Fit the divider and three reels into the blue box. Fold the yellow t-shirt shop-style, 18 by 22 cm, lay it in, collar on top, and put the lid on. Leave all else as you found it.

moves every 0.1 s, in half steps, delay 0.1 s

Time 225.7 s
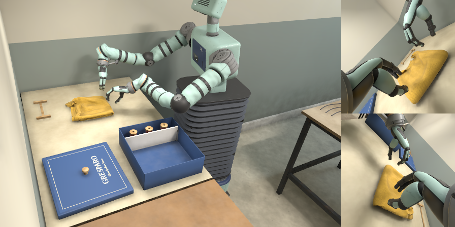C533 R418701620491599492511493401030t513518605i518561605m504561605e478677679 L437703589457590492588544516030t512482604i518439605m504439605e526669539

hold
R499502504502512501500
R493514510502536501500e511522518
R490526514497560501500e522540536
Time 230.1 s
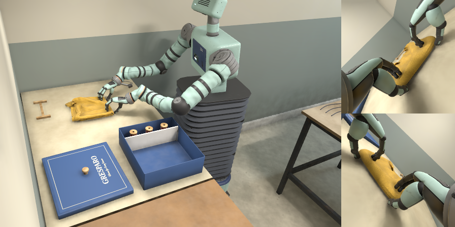C533 R420720617470590468438456435029t512519604i518561605m504561605e498699698 L435720588457590492589544516030t512482604i518439605m504439605e527675543

Rt500498500 Lt501501500
hold
hold
Rt501501500i500498500 Lt501499500i500501500
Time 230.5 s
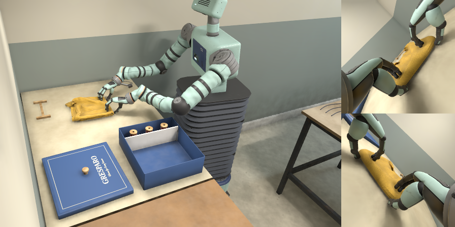C533 R420720617470590468438456435030t512518604i518561605m504561605e498699698 L435720588457590492589544516030t512482604i518439605m504439605e527675543

R501500498502500501500t501506499i500495499m500498500 L500500500502500501500t501494500i500504500m500501500
R499502497t501513497i500491498m500496499 L498500499503500499500t501487497i500508498m500504499
R499500497503500499500t502519495i500487497m500493499 L498500499501500498500t501487497i500508498m500505499
Rt501517495i500489497m500493498 L500498500501500498500t501484495i500511497m500507498
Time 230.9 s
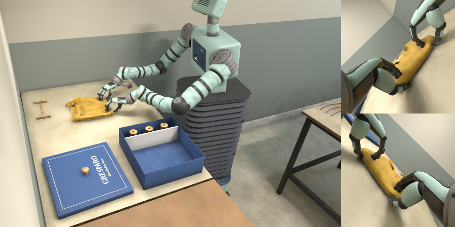C533 R419721617470590469438457435021t513524603i518556604m504559605e498699698 L435720588458590493589543516022t513476604i518443605m504440605e527675543

R501496498503500499500t501512496i499491497m500494498 L500498500501500498500t501487496i500510498m500506499
R501498498i499493498m500495499 L500498500501500498500t501490497m500505499
R501500498501500498500 L500498500501500496500t501491497i499509498m500504500
R500500500501500498500t501509497i500492497m500496499 L500498500t501490496i499509497m500505499
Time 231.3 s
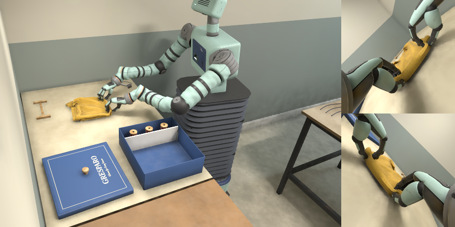C533 R419721616471591471437459434004t514535601i517550603m504553603e497698697 L434720588459591493590541516006t514466601i518449604m504447603e526675544

R500498500503500499500i500491497m500495499 L500500500499500497500i499510497
R501498498503500499500t501510497 L500500500499500497500t501490496m500504499
R501500498503500499500t501511496i500490497m500495499 L498500499501500496500t501489496m500504499
R501500498503500499500t501512495m500494498 Lt501487495i500511496m500505499
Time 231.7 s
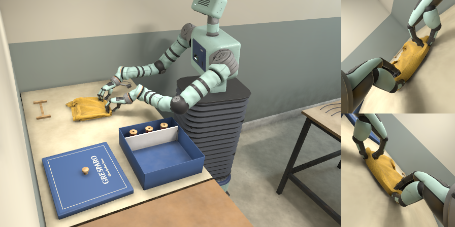C533 R419721616472592472437460434003t514534601i517549604m503552604e496698696 L434721588461592493590539516005t514466602i517449604m504449604e525674544

Rt501512495
R500500500501500498500t501511496 Lt501488496
Rt501512495i499490496 Lt501487495m500505498
R500498500t501513495i499489496 Lt501486494i499512496
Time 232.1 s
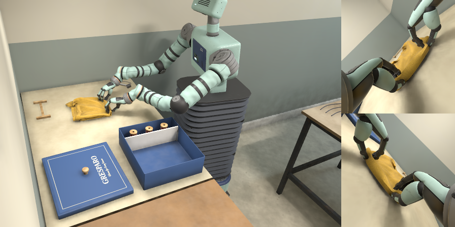C533 R419721616474592473436462433003t514534602i518549604m503551604e496697696 L434721588462592494591538516004t514466602i518449604m504449604e525674544

Rm501494498 Lm500506498
hold
Rt501514494i499488496 Lt501485494i499513495
Rm500494498
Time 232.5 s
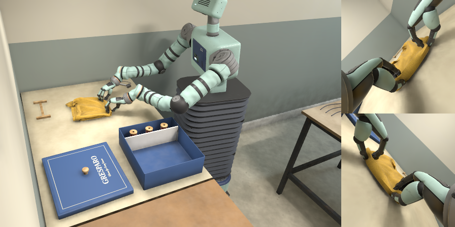C533 R419721616474593473436462433003t514534602i518549604m504551604e495697696 L434721588462592494591538516004t514466602i518450605m503450604e525674544

hold
Rt501515494i499488495m500493498
Li500514495
hold
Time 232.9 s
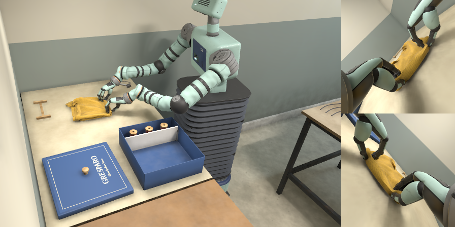C533 R419721616474593473436462433003t514534603i518548605m504550605e495697696 L434721588462592494591538516004t514466603i517450605m503450605e525674544

Rt501516493i499487495m500493497 Lt501484493m501506497
hold
hold
R500496500 L500496500m500506498
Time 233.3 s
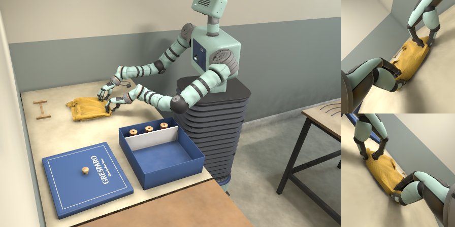C533 R419721616474593473436462433002t514534603i517548605m503550605e495697696 L434721588462592494591538516004t515466603i519450605m504450604e525674544

R500492500 L498492499501500498500
R498490499503500499500 L499488497
R498484499 L499484497499500497500
R499478497503500499500 L498480499499500496500m500506497
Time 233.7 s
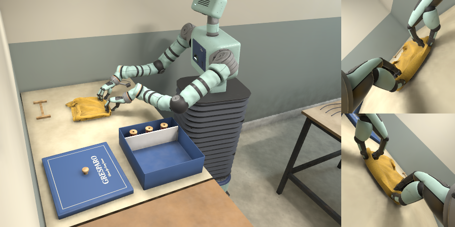C533 R418720616474593474436463433002t514534603i517548605m503550605e495697695 L433719588463593494591537516004t515466603i519450605m504450605e525673544

R499474497503500497500 L498476499501500496500
R499470497503500497500 L499470497501500496500
R499466497503500497500 L497466495502500494500
R497462497506500495500 L497462495502500494500e487472494
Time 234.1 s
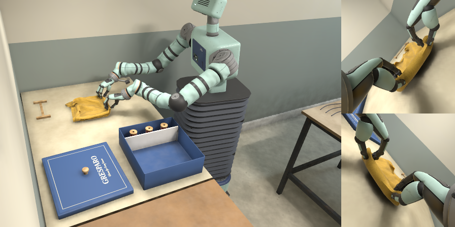C533 R417715615476594476435466432002t514534603i516548605m503550605e492695694 L432714587467594495593534517004t515467603i519450605m503451605e523670543

R497458495506500495500 L497458495500500494500e485470493
R499458496506500495500 L497458495500500492500e487472496
R499458496506500495500 L499458497502500492500e489472496
R499456496506500495500 L499456496502500492500
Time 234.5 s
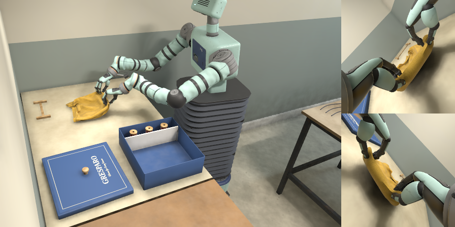C533 R416706614480596480434471431002t514534603i516548605m503550605e488691692 L431706586472596495594528517004t515467603i519450605m503451604e521664541

R501458496504500495500 L501458496500500494500
R501472496503502497500 L503474499
L503490499501500498500
hold
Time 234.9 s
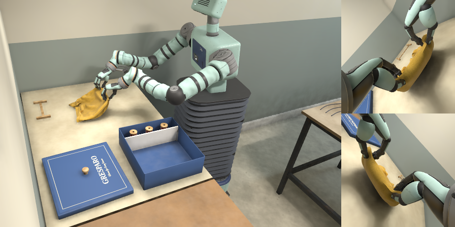C533 R416700613483597483432475430002t514534603i516548605m503550605e485687690 L431700586475597496595525517004t515467603i519450605m503451604e519660540

hold
hold
hold
hold
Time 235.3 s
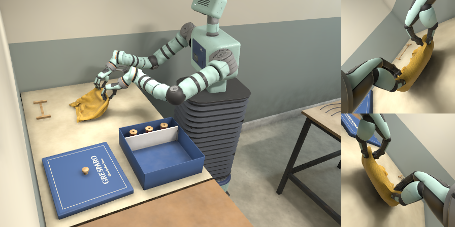C533 R416700613483597483432475430002t514534603i516548605m503550605e485687690 L431700585476597496595524517004t515467603i519451605m503451604e519659540

hold
L502498501
hold
hold
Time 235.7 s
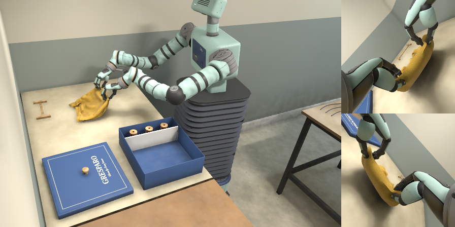C533 R416700613483597483432475430002t514534603i516548605m503550605e485687690 L431700585476597496595524517004t515467603i519451605m503451604e519659540

hold
R503478499503500499500 L503480499501500498500
R503462497504500495500 L503462497502500494500
R505456497506500495500 L506454495500500492500
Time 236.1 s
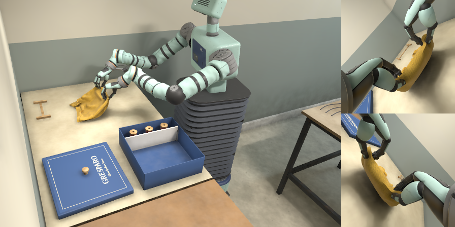C533 R416697613484597484432477430002t514534603i516548605m503550605e484687689 L431697585477597497596523517004t515467603i519451605m503451604e519659540

R508456496506500495500 L506454495500500492500i498513495
R508456496506500494500 L507456498502500494500
R508456496506500494500 L507456498502500494500
R509456497506500495500 L508458496500500492500
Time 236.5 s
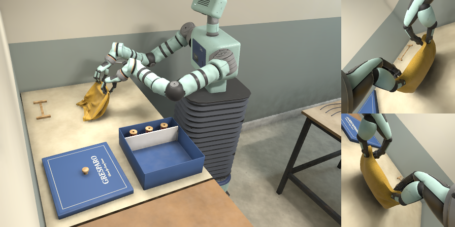C533 R417688612488599488431483429002t514534603i516548605m503549605e480682686 L433688584482598498597518517004t514467603i518451605m503451604e518653538

R511456497506500495500 L509458497500500492500
R511458499506500495500 L511458497502500492500
R511460497504498495500 L511460497502500494500
R511464497503498497500 L511464497500500494500e495472496
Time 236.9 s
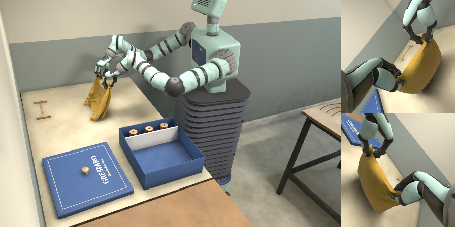C533 R419681612491599491431488429002t514534603i516548605m503549605e477676683 L434680584488599499598512517004t514467603i518451605m503451604e517648537

R511466499503500497500 L511464499
R511468499 L511468499501500498500
R513468498 L511470499
R513470500 L513470500
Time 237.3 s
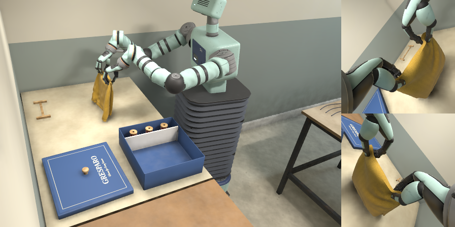C533 R421673611494600493431491428002t514534603i516548605m503549605e474673681 L436673583490600499598510517004t514467603i518451605m503451604e517642536

R513472500 L513472500
R511474499 L511474499
R509476499 L509476499
R508480500 L509480499
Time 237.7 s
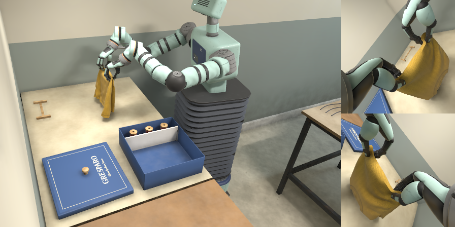C533 R423667611494600493431491428002t514534603i516548605m503549605e473670680 L438667583490600499598510517004t514467603i518451605m503451604e518639535

R508482500 L509482499
R508482500e501494490 L506484500
R506486500 L506486500
hold
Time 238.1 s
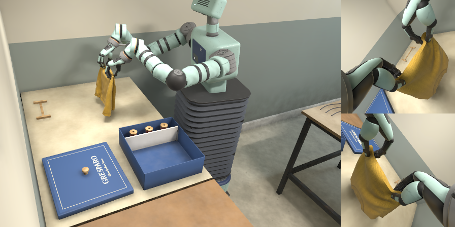C533 R424664611494600493431491428002t514534603i516548605m503549605e473669679 L439664582490600499598510517004t514467603i518451605m503451604e518637534

R504496501
hold
hold
hold
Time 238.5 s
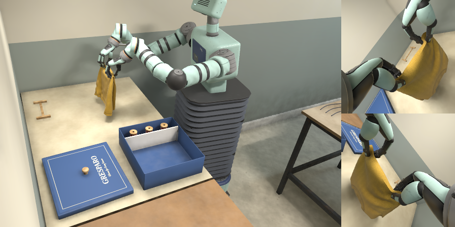C533 R425664610494600493431491428002t514534603i516548605m503549605e473669679 L440664582491600499598509517004t514467603i518451605m503451604e518637534

hold
hold
R503496503
hold
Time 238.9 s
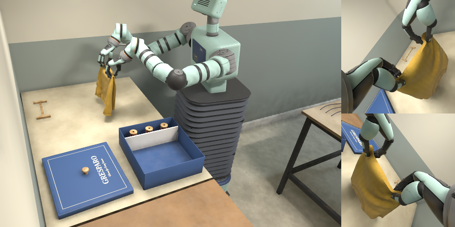C533 R425664611494600493431491428002t514534603i516548605m503549605e473669679 L440664582491600499598509517004t514467603i518451605m503451604e518637534

hold
hold
hold
hold
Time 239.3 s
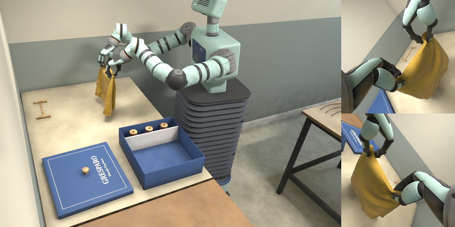C533 R425664611494600493431491428002t514534603i516548605m503549605e473669679 L440664582491600499598509517004t514467603i518451605m503451604e518637534

hold
hold
hold
hold
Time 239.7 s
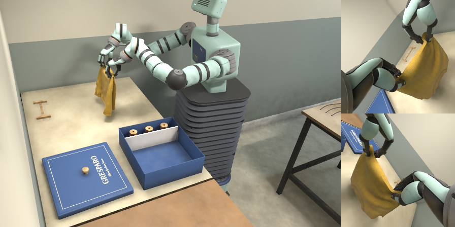C533 R425664611494600493431491428002t514534603i516548605m503549605e473669679 L440664582491600499598509517004t514467603i518451605m503451604e518637534

hold
hold
hold
R504488501e499486504 L504488501e499494504
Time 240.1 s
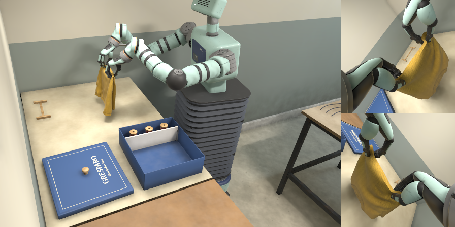C533 R425664611494600493431491428002t514534603i516548605m503549605e473669679 L440664582491600499598509517004t514467603i518451605m503451604e518637534

R504472501e496464513 L504472501e502478507
R506456502499500502500e497444518 L505456504e505464510
R508446502e499434516 L505446504e507458513
R505446504e502432513 L504446501e507456513
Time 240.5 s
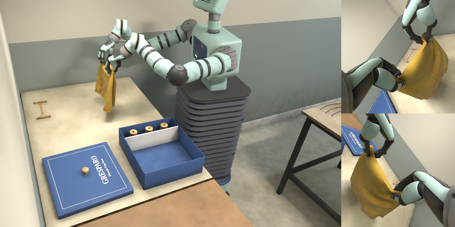C533 R425657611493600493431490428002t514534603i516548605m503549605e472662681 L440657582491600499598510517004t514467603i518451605m503451604e519632535

R501454503e503438511 L502454501e507458513
R500458500e504442508 L502458501e505462512
R500458500e505444506 L500458500e505464510
R502460501e505446506 L500460500e505466510
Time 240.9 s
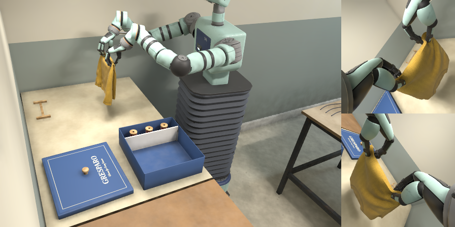C533 R425647611493600493431490428002t514534603i516548605m503549605e473647684 L440646582491600499598509517004t514467603i518451605m503451604e521622537

R501464503e505448506 L502464501e505468510
R502466501500500500500e506448508 L504466501e505468510
R502474501e506452508 L504474501e505474510
Re502472507 L502490501e501492509
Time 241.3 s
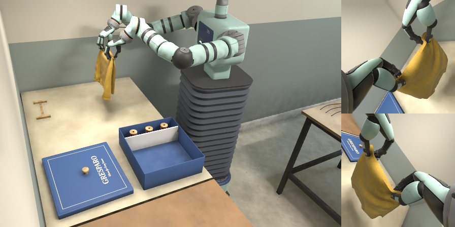C533 R425640611493600493431490428002t514534603i516548605m503549605e474636686 L440640582491600499598509517004t514467603i518451605m503451604e522614539

hold
hold
hold
hold
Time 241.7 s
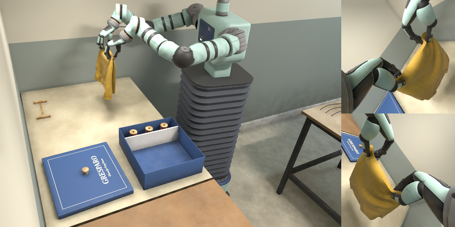C533 R425639611493600493431490428002t514534603i516548605m503549605e474632688 L440639582491600499598509517004t514467603i518451605m503451604e523613539

R504494501500500500500
hold
hold
hold
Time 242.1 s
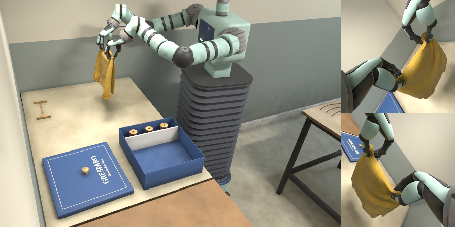C533 R425639611493600493431491428002t514534603i516548605m503549605e474632688 L440639582491600499598510517004t514467603i518451605m503451604e523613539

B499504500
B498511500
B497519500
B495527500
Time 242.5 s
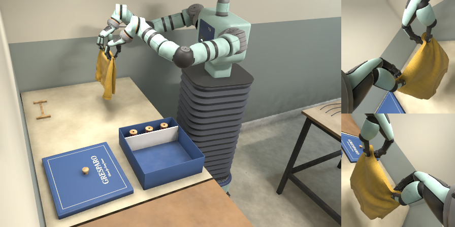C533 R425639610494600493431490428002t514534603i516548605m503549605e475632686 L440639582491600499598509517004t514467603i518451605m503451604e524613537

R509494490 B493534500
B492541500
B492548500
B491554500
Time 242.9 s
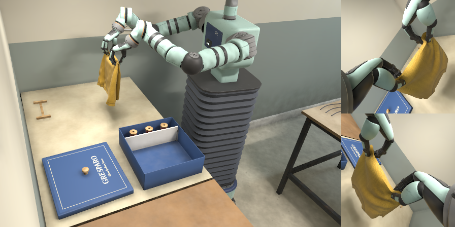C533 R435639594493600493431490428002t514534603i516548605m503549605e483632672 L450639565491600499598509517004t514467603i518451605m503451604e532613524

B490558500
B489562500
B488565500
B488567500
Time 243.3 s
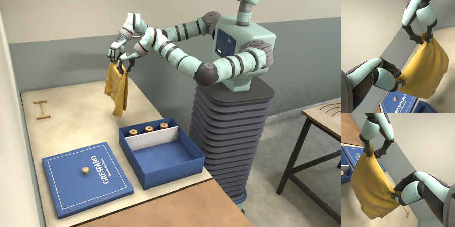C533 R448639570493600493431491428002t514534603i516548605m503549605e495632650 L462639542491600499598509517004t514467603i518451605m503451604e544613501

B488567501
B488567501
B488567500
B488564500
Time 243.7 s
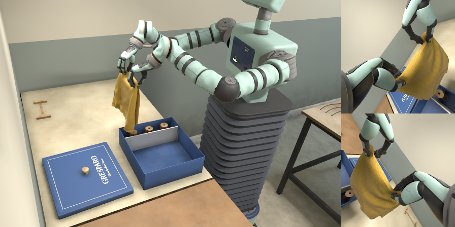C533 R463639543493600493431491428002t514534603i516548605m503549605e510632623 L478639514491600499598509517004t514467603i518451605m503451604e559612475

L502496501 B489561500
B490557500
B491551500
B492545500
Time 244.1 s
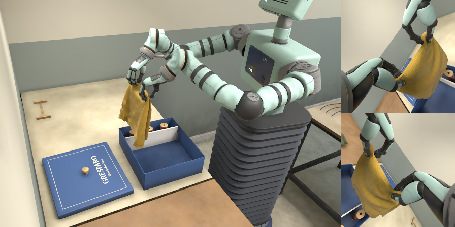C533 R477639519493600494431491428002t514534603i516548605m503549605e524632599 L491639490490600499598510517004t514467603i518451605m503451604e573612451

B493539500
B494532500
B496525500
B497516500
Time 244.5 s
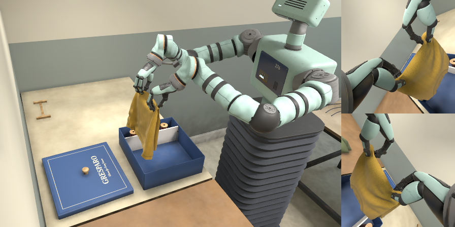C533 R484639506493600494431491428002t514534603i516548605m503549605e533632583 L499639477491600499598509517004t514467603i518451605m503451604e582612435

B498508500
hold
hold
hold
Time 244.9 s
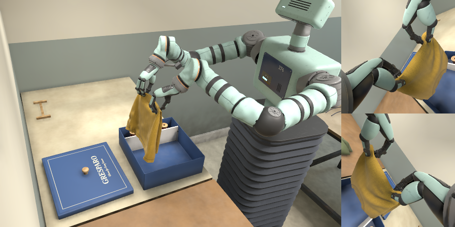C533 R486639502493600494431491428002t514534603i516548605m503549605e535632579 L501639473490600499598510517004t514467603i518451605m503451604e584612431

hold
hold
hold
hold
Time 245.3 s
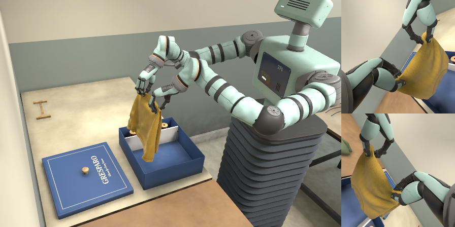C533 R486639502493600493431491428002t514534603i516548605m503549605e535632579 L501639474491600499598509517004t514467603i518451605m503451604e584612431

hold
hold
hold
hold
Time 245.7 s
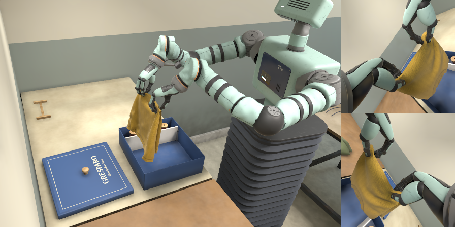C533 R486639502493600493431491428002t514534603i516548605m503549605e535632579 L501639474491600499598509517004t514467603i518451605m503451604e584612431

hold
hold
hold
hold
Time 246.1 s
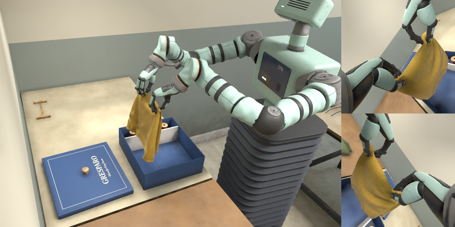C533 R486639502493600493431491428002t514534603i516548605m503549605e535632579 L501639474491600499598509517004t514467603i518451605m503451604e584612431

hold
hold
hold
R509496505500490500500 L520498510500490500500
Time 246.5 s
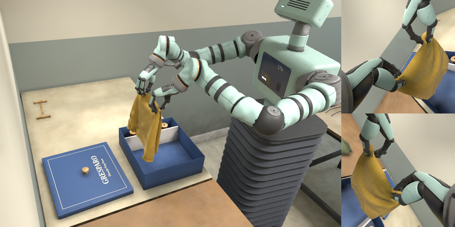C533 R486639502493600493431491428002t514534603i516548605m503549605e535632579 L501639474491600499598509517004t514467603i518451605m503451604e584612431

R514496509503482499500 L536498520501480498500
R515496511503480499500t501517493 L538498525499478497500
R517498512500478500500 L536498526498480499500m500506498
R515498511500478500500m501493497 L534498525500480500500
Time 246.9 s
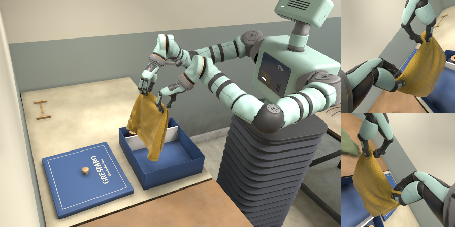C533 R489639504495600494441492420002t514534603i516548605m503549605e535632581 L507639478491600497595509531004t514467603i518451605m503451604e584611431

R514498509500480500500i500487494 L533498523501480498500i499513495
R517500507500482500500 L531498520501482498500t501482492
R517500507500482500500 L530500520501482498500
R515498507501482498500 L530500520501482498500
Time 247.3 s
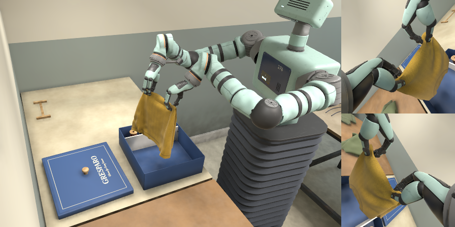C533 R491639505495600493452492412002t514534603i516548605m504549605e535634584 L513639482492600497590509543004t513467603i518451605m503451605e582608433

R515500505501484498500 L527500521501484498500i499514494
R515500505500486500500 L526500518501486498500
R515500507500488500500 L524500516498488499500
R513502506502488501500 L522502515498488499500
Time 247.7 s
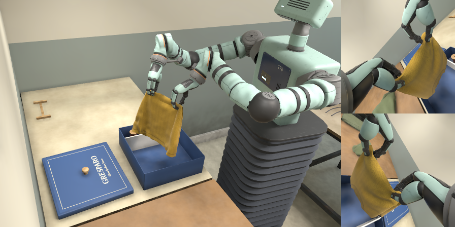C533 R494640507497600493465492407002t514534603i516548605m504548605e536635585 L520640487493600496583508555004t513467603i517451605m503451605e580604436

R513502504502490501500 L519502514501488498500
R511502504501492498500 L517502512501492498500
R511502504501492498500 L516502509500494500500
R510502503500494500500 L514502509501494498500
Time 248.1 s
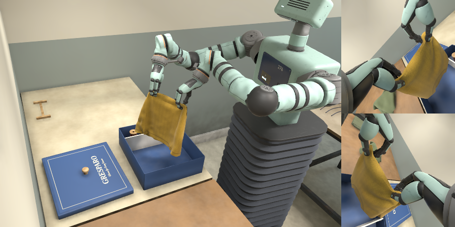C533 R496641508498600493471493405002t514534603i516548605m504548605e536636586 L523641489494600495579508560004t512467603i517451605m503451605e579601439

R510502503500496500500 L513502506501496498500
R510504503 L511504505
R510508503 L510506503502498501500
R508512502502498501500 L510512503
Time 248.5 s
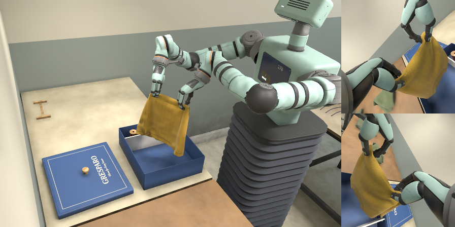C533 R498643508498600493474493404002t514534603i516548605m504548605e536637587 L525643491494600496577507563004t512467603i517451605m503451605e578599440

R506514500 L508516502
R506518500 L506518502501498498500e497522503
R506522502 L506520502
R506522502 L508522502
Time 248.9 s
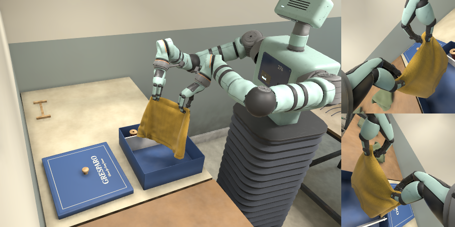C533 R499648509498600494475494403001t514534603i516548605m504548605e538639588 L526647491495600496577506564004t512467603i517451605m503451605e578602440

R506522502 L508524502
R506522502503498499500 L508522502
R506520502 L506520502
R506518502 L508518502
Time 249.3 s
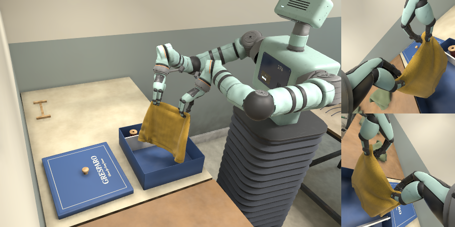C533 R500653509499600495476495403001t514534603i516548605m504548605e539642589 L527653492495600496577506564004t512467603i517451605m503451605e578606440

R508516502e511518499 L508516502501500498500
R511514505500502500500 L510514503
R513510506502504501500 L511512504503504499500
R517510507502506501500 L511510504503508499500
